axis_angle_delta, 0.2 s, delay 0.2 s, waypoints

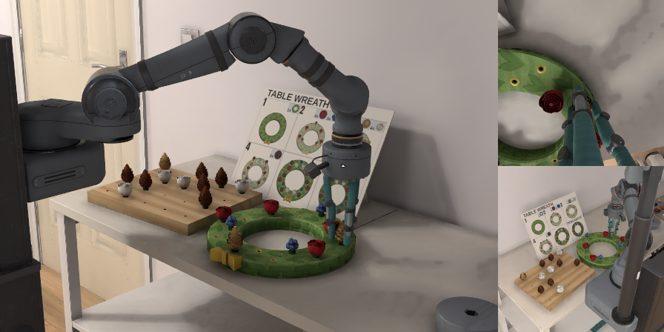R 498 -427 56, 0 0 -100, 49 -87 0, 31. Camera -645 -1271 649, 68 67 -30, 70 -71 1

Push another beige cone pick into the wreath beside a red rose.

position: 0.1 -0.1 -0.2; rotation: 0.39 0.63 -0.67 0.5; gripper: 4.5
